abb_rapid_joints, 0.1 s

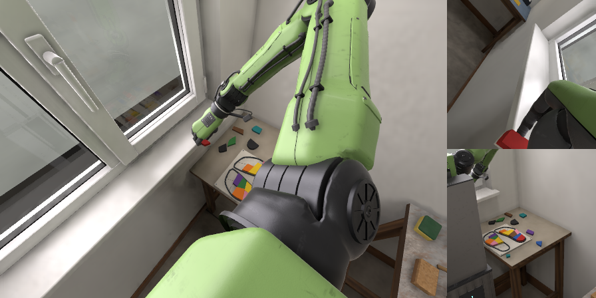R joints -47 116 110 20 40, 423 -309 317, 31 -3 -95, 10 99 1, 10, tips 15 29 124, 16 65 125, 7 44 71, -10 40 63. Torso joints 907. Base. Head -49 55. Camera 99 -53 851, 37 -43 -82, -75 -66 0
MoveAbsJ [-47.2,116.3,110.4,19.7,39.8], vmax, fine, tool0;
g_MoveTo 9.9;
Set_thumb [15.4,29.4,124.2];
Set_index [15.5,64.9,125.3];
Set_middle [6.6,43.8,70.6];
Set_ring [-10.0,40.4,62.9];
Set_torso [906.9];
Set_base [0.0,0.0,0.0];
Set_head [-48.7,55.5];

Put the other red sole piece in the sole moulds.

MoveAbsJ [-48.8,103.4,116.1,5.2,37.0], vmax, fine, tool0;
g_MoveTo 0.0;
Set_thumb [15.7,33.1,123.3];
Set_index [15.3,61.6,124.7];
Set_middle [6.5,43.6,71.2];
Set_ring [-10.0,40.4,62.8];
Set_torso [908.2];
Set_base [0.1,0.0,0.0];
